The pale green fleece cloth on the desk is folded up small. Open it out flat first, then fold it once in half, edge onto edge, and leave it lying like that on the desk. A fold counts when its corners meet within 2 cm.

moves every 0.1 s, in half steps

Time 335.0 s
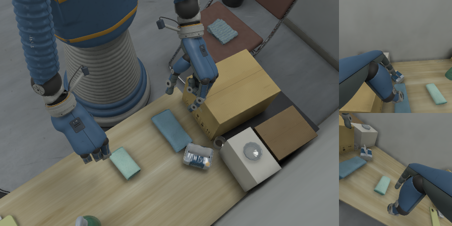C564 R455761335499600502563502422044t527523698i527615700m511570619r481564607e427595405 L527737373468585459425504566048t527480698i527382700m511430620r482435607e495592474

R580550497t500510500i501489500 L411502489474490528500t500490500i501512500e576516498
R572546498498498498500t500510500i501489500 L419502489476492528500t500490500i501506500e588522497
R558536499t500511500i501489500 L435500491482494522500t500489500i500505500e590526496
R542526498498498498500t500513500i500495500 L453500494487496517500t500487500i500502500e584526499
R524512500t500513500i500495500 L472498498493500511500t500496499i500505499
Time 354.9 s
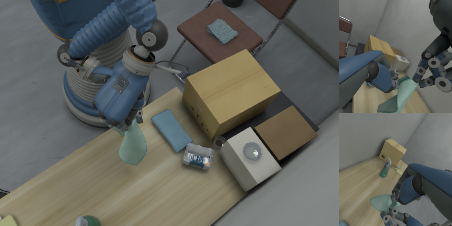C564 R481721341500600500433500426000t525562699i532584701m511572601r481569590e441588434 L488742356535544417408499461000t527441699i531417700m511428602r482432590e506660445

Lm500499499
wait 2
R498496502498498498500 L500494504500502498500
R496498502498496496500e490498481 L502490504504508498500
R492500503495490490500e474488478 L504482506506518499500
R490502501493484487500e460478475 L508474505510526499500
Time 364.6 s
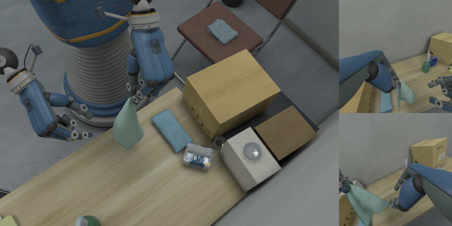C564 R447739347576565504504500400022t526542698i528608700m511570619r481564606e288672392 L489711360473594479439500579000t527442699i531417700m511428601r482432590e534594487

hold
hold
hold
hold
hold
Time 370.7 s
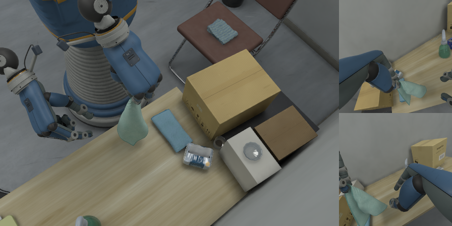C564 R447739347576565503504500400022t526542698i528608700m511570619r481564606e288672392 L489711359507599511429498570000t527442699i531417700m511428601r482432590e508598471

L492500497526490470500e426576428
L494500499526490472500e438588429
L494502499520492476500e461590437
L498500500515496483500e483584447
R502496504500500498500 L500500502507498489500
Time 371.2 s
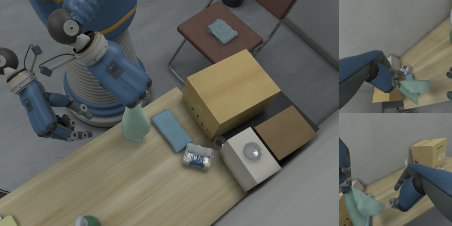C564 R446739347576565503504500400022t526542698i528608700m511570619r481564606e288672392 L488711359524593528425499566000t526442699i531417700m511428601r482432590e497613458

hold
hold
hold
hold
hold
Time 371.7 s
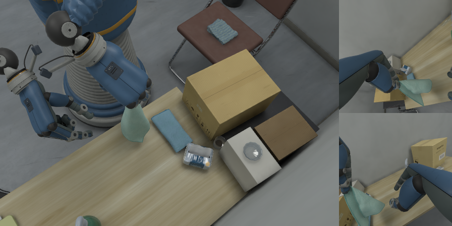C564 R447738347577564503504500400022t526542698i528608700m511570619r481564606e288672392 L488711359525593529424500565000t526442699i531417700m511428601r482432590e497616457

hold
hold
hold
hold
hold
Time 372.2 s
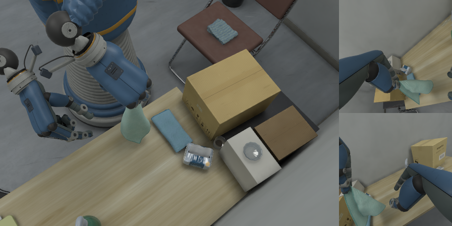C564 R447738347577564503504501400022t526542698i528608700m511570619r481564606e288672392 L488711359525593529424500565000t526442699i531417700m511428601r482432590e497616457

hold
hold
hold
hold
hold
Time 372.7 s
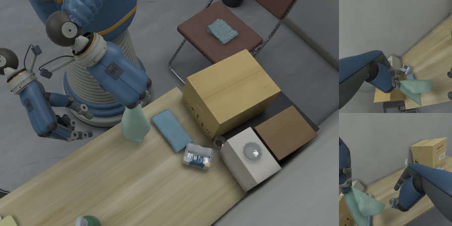C564 R447738347577564503504501400022t526542698i528608700m511570619r481564606e288672392 L488711359525593529424500565000t526442699i531417700m511428601r482432590e497616457

hold
hold
hold
R501500506498500502500t500501500i500499500 L502496502496494502500
R503502508498502504500t500505499i500494499m500500499r500500499 L502496498492488503500e497526488
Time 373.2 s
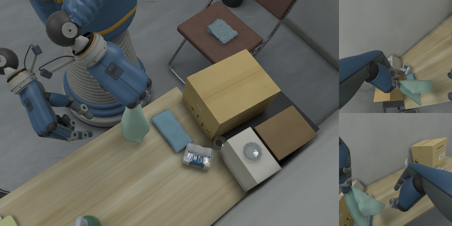C564 R447739347576565503504500400021t526542698i528608700m511570619r481564606e288672392 L488711359524593528423501564000t526442699i531417700m511428601r482432590e497616457

R505506514499502506500t500502500i500497500m499500500r500500501 L503494492484478505500
R509510515501504508500t500506499i500494499m500500499r500500499 L503496486481472508500e498534482
R511512517501504508500t500500501i500501500m500500501r500500501 L505494484477468508500e498534482
R512514519499504510500 L502496482477466508500e498540480
R510514519499504510500 L502496482475464508500e496538482
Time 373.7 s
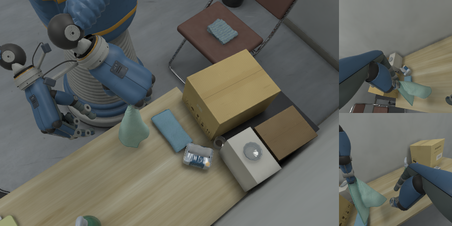C564 R448742350572569501501500400017t526545698i528605700m511570620r481564607e292674388 L488711354513598516410505544000t526442699i531417700m511428601r482432590e499619456

R510512521499502510500t500499500 L502496482475464508500e494536482
R510512519501504510500e526518478 L503498484475464508500e494538482
R512514519501502510500 L503496484475464508500e494540482
R511514517499504510500 L500496482475464508500e494542482
R512514519499504510500 L500498482475466508500e494544480
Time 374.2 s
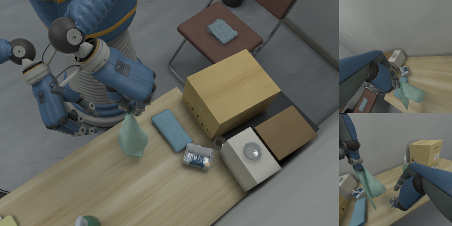C564 R450746354567575498498500400018t526544698i528605700m511570620r481564607e298678383 L488710348504600498401504515000t526441699i531417700m511428601r482432590e501624453

R510512519499504510500 L501498484475466508500e494544480
R510512519501502510500 L501498486476468506500e493546483
R509510513501502508500 L501496490480474506500e490540481
R507506511501502506500 L499498494486482505500e491536483
L500498498492490503500
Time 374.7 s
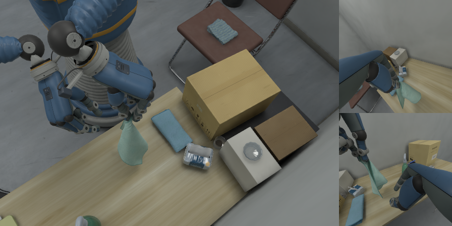C564 R452749356562578497495500400018t526544698i528605700m511570620r481564607e305681378 L488710344501599484400500494000t526441699i531417700m511428601r482432590e502630451

hold
hold
L500496504
hold
hold
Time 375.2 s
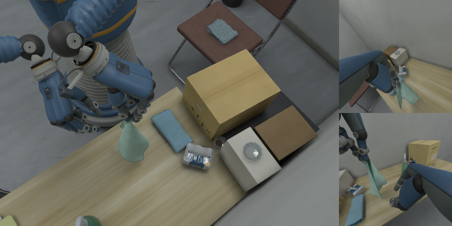C564 R452749356562579497495500400018t526544698i528605700m511570620r481564607e305681377 L488711343501598483400500493000t526441699i531417700m511428601r482432590e502631451

hold
hold
hold
hold
hold
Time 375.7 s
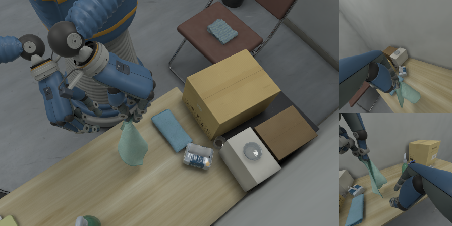C564 R452749356562579497495500400018t526544698i528605700m511570620r481564607e305681377 L488711343501598483400500493000t526441699i531417700m511428601r482432590e502631451

hold
hold
hold
hold
hold
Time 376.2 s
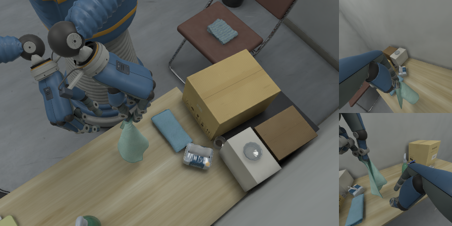C564 R452749356562579497495500400018t526544698i528605700m511570620r481564607e305681377 L488711343501598483400500493000t526441699i531417700m511428601r482432590e502631451

hold
hold
hold
hold
hold
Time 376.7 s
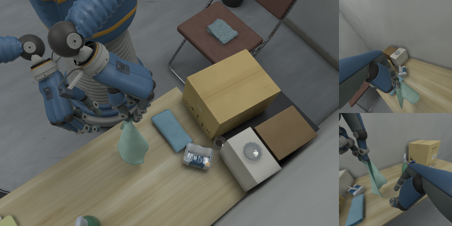C564 R452749356562579497495500400018t526544698i528605700m511570620r481564607e305681377 L488711343501598483400500493000t526441699i531417700m511428601r482432590e502631451

hold
hold
hold
hold
hold
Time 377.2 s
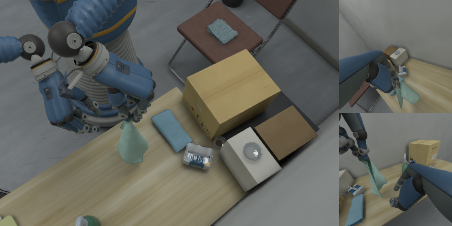C564 R452749356562579497495500400018t526544698i528605700m511570620r481564607e305681377 L488711343501598483400500493000t526441699i531417700m511428601r482432590e502631451

hold
hold
hold
hold
hold
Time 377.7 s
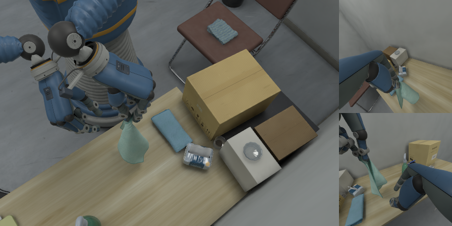C564 R452749356562579497495500400018t526544698i528605700m511570620r481564607e305681377 L488711343501598483400500493000t526441699i531417700m511428601r482432590e502631451

hold
hold
hold
hold
hold
hold
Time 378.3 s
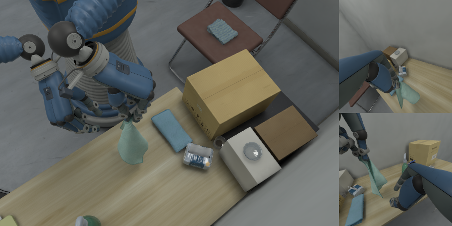C564 R452749356562579497495500400018t526544698i528605700m511570620r481564607e305681377 L488711343501598483400500493000t526441699i531417700m511428601r482432590e502631451

hold
R518506504500506502500
R539516507500512504500
R563528511501520508500
R579534511501524508500
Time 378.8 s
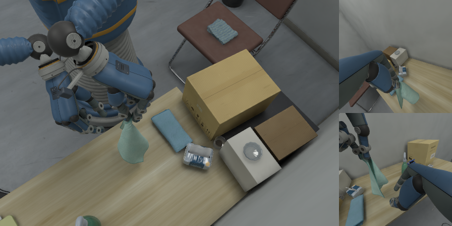C564 R457752356560580493489500401018t526544698i528605700m511570620r481564607e316685371 L488711343501598483400500493000t526441699i531417700m511428601r482432590e502631451

R583534505501520508500
R578530495501514506500
R565522486
R555516485e557524489
R537508489
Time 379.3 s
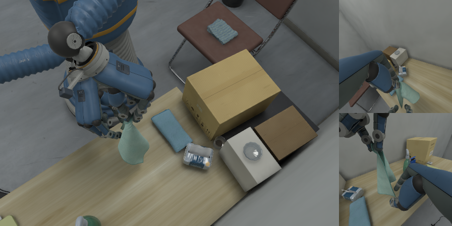C564 R473759354556582488479500402018t526544698i528605700m511570620r481564607e341694362 L488711343501598483400500493000t526441699i531417700m511428601r482432590e502631451

hold
hold
hold
hold
hold
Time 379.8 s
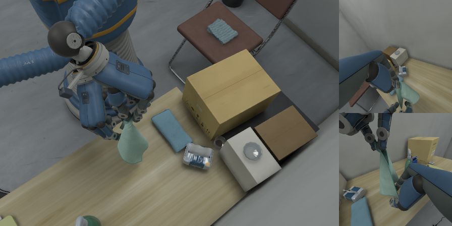C564 R475760353556582488479500402018t526544698i528605700m511570620r481564607e343695362 L488710343501598483400500493000t526441699i531417700m511428601r482432590e502631451

hold
hold
hold
hold
hold
Rt500503500i500498500
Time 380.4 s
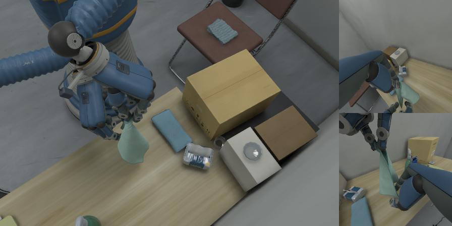C564 R475760353556582488479500402018t526544698i528605700m511570620r481564607e343695362 L488711343501598483400500493000t526441699i531417700m511428601r482432590e502631451

Rt500506500i500496500
Ri500496500
Rt500505500i500496500
Rt500505500i500496500
Ri501496500
